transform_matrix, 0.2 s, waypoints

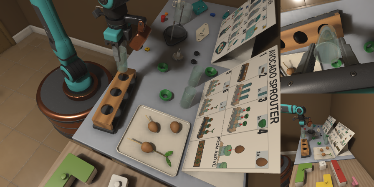R 519 -169 1045, 0 0 -100, 0 100 0, 44. Camera 762 -615 1474, -20 56 -80, 94 35 1
matrix: -1.000 0.000 0.003 0.519 0.000 1.000 0.000 -0.169 -0.003 0.000 -1.000 1.045; gripper: 0.044

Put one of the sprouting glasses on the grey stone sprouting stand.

matrix: -1.000 0.000 -0.001 0.505 0.000 1.000 -0.005 -0.180 0.001 -0.005 -1.000 1.031; gripper: 0.035
